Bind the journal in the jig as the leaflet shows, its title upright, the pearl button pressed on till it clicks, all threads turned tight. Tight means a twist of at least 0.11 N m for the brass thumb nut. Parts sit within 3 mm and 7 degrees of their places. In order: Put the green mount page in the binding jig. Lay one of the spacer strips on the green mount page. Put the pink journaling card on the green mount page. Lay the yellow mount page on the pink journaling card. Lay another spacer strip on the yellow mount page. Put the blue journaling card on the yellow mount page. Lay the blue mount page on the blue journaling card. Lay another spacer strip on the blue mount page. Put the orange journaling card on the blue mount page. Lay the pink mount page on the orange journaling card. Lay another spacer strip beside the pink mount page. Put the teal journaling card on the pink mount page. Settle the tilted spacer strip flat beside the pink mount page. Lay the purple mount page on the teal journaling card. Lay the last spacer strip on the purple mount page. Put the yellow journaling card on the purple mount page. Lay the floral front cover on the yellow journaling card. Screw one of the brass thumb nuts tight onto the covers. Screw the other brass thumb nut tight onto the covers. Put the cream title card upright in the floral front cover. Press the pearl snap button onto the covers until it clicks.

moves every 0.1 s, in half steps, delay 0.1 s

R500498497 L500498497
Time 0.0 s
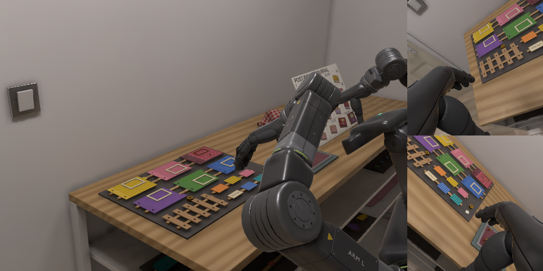C521 R602606547500600499413500550096t515488623i521606624m504606625r487607622l472604602e691595545 L536606470500600500587500450096t515512623i521394624m504394625r487393622l472396602e531590390

R503494497 L501494496
R504486495e503488497 L504486495e496496505
R505476494502500501500e508474494 L507476495502500501500e496490507
R505466494e511460491 L507466495e498482506
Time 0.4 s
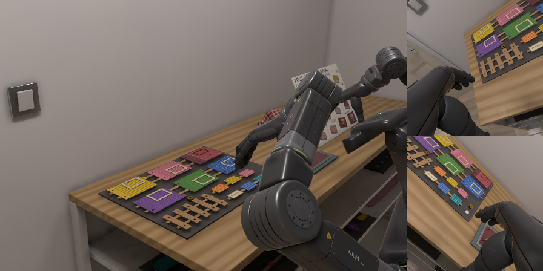C521 R602604546500600500413500550096t515488623i521606624m504606625r487607622l472604602e692593544 L536603470500600500587500450096t515512623i521394624m504394625r487393622l472396602e531589391

R504462495502500501500e511450491 L504462495e502474504
R503454497e511442491 L501456496e504466501
R503448497e511436488 L501448496502500501500e507460501
R501442496e508432485 L503444497e510460504
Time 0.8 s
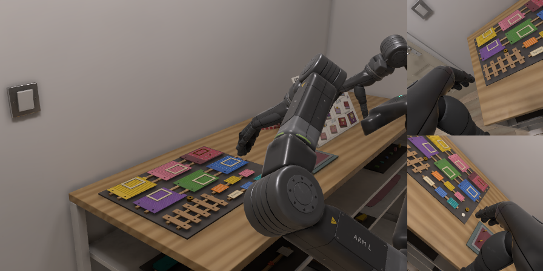C521 R603593546499600500413499550096t515488623i521606624m504606625r487607622l472604602e695581541 L537592469499600501587501450096t515512623i521394624m504394625r487393622l472396602e532582391

R500448497e508436488 L500450497e509460502
R500454497e509440489 L500454497e510460501
R500456497e509444492 L500456497e510460498
R500454497e508444491 L500456497e511460499
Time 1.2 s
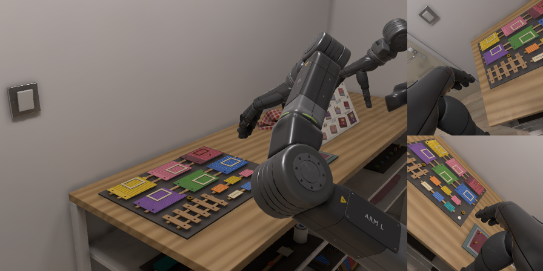C521 R603584546499600500413500550096t515488623i521606624m504606625r487607622l472604602e696568539 L537583469499600501587501450096t515512623i521394624m504394625r487393622l472396602e534573391

R500456497e508446491 L500458497e510462498
R500460497e509448492 L500462497e510464498
R500458497e508448494 L501456498e510462498
R501458498e508448494 L501456498e510462498
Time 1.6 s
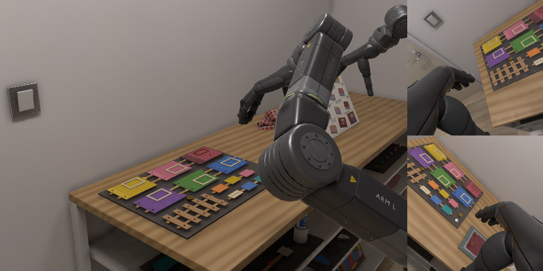C521 R603576546499600500413499550096t515488623i521606624m504606625r487607622l472604602e698556537 L537575469499600501587501450096t515512623i521394624m504394625r487393622l472396602e536565391

R501454498e507446492 L500456497e511460499
R500456497e507446492 L500458497e510462498
R498454496e504446493 L500456497e510462501
R500456497e504448493 L500458497e508464499
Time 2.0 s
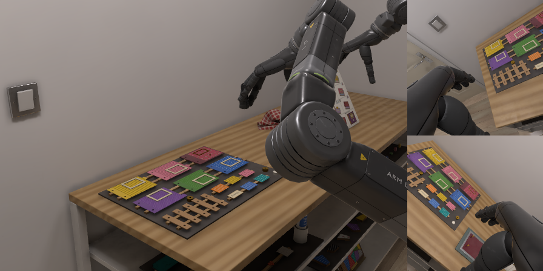C521 R603567546499600500413500550096t515488623i521606624m504606625r487607622l472604602e699545536 L537566469499600501587501450096t515512623i521394624m504394625r487393622l472396602e538557391

R500458497e505450494 L497460497e508464499
R498456499e502450494 L498456499500500500500e508462499
R498458499e501452496 L500458497e509462502
R498460499e501454496 L500460497e507466501
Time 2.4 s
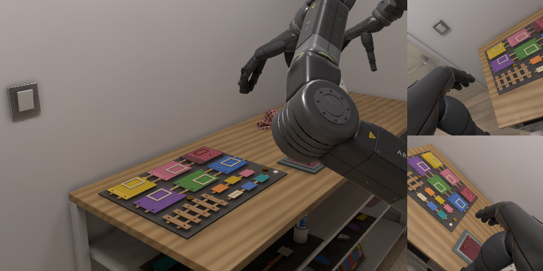C521 R603558546499600500413499550096t515488623i521606624m504606625r487607622l472604602e699534534 L537557469499600500587501450096t515512623i521394624m504394625r487393622l472396602e540549391

R497458497e501454496 L498460499e506466502
R498458496e501454496 L498462499e506466502
R500460497e501454496 L497460497e506466502
R498460499e500454497 L497460497e505466504
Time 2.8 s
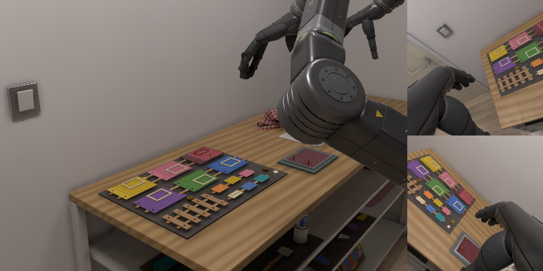C521 R603550546499600500413499550096t515488623i521606624m504606625r487607622l472604602e699525534 L537549470499600500587501450096t515512623i521394624m504394625r487393622l472396602e541542391

R498456499e498454499 L498458499e505464504
R498456499500500500500e498454499 L498458499e503466505
R498458499e498454499 L497458497498500499500e503466505
R497460497e498454499 L497460497e502466504
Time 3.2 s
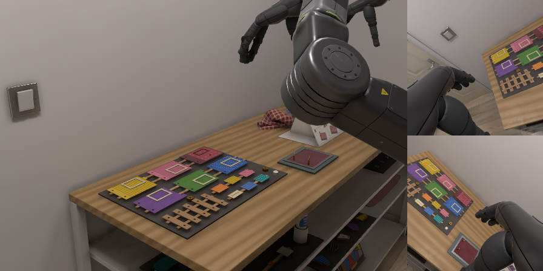C521 R602541547500600500413500550096t515488623i521606624m504606625r487607622l472604602e699515533 L536541470500600500587500450096t515512623i521394624m504394625r487393622l472396602e542535392

R497458497e498454499 L498460499e500468506
R498458499e500454500 L498460499e500470506
R498464499e500458503 L500466497e498472506
R500474497498500499500e499466504 L500474497e496482505
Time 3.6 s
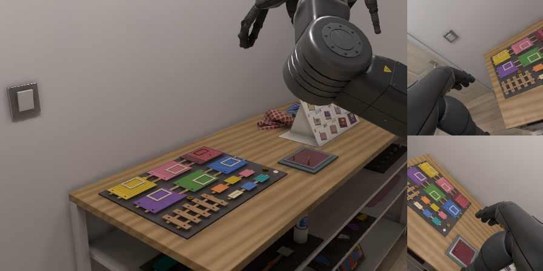C521 R602533547500600500413500550096t515488623i521606624m504606625r487607622l472604602e699506533 L536533470500600500587500450096t515512623i521394624m504394625r487393622l472396602e542528393

R500482497e500480503 L498482499e496492507
Re499492502 Le498502509
hold
hold
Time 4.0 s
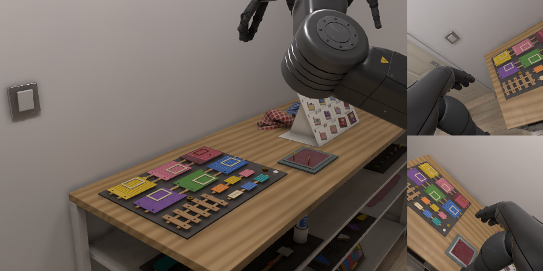C521 R602531547500600499413501550096t515488623i521606624m504606625r487607622l472604602e699503534 L536531470500600500587500450096t515512623i521394624m504394625r487393622l472396602e542528395

hold
hold
hold
B504501505
B513502517
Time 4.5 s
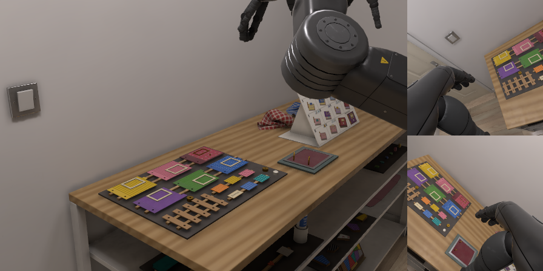C521 R602531547500600499413500550096t515488623i521606624m504606625r487607622l472604602e698503534 L536531470500600500587500450096t515512623i521394624m504394625r487393622l472396602e541528395

B525505534
R486500501 B535508548
B544510560
B550511567
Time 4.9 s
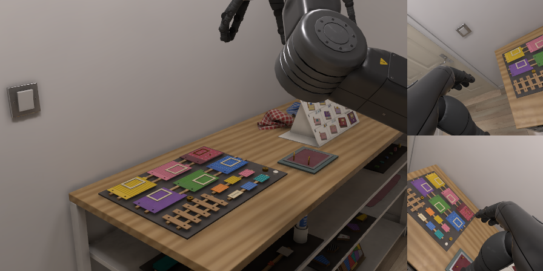C521 R573531544500600499408500538096t515488623i521606624m504606625r487607622l472604602e670502543 L518531459500600499592500462096t515512623i521394624m504394625r487393622l472396602e533528385

L497498495501500498500 B553513572
B552513571
L508494494 B549512568
B544510560
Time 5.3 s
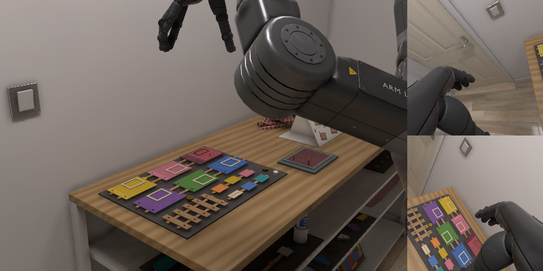C521 R528531531501600499402501518096t515488623i521606624m504606625r487607622l472604602e625503552 L492531437501600500598499482096t515512623i521394624m504394625r487393622l472396602e523528368

B535508548
B525506534
B513503518
hold
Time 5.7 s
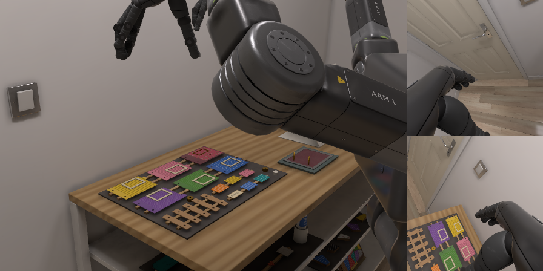C521 R507531521501600500400501507096t515488623i521606624m504606625r487607622l472604602e602503552 L480531423501600500600499493096t515512623i521394624m504394625r487393622l472396602e519527358

hold
hold
hold
hold
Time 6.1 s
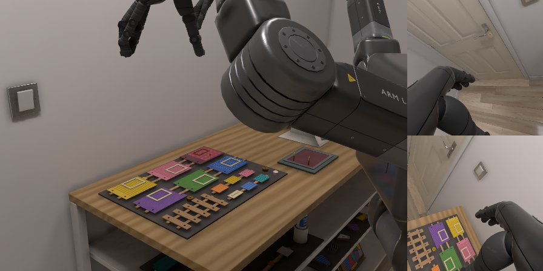C521 R509531522500600499400500508096t515488623i521606624m504606625r487607622l472604602e601503552 L483530424500600500600500492096t515512623i521394624m504394625r487393622l472396602e519528358

hold
hold
hold
hold
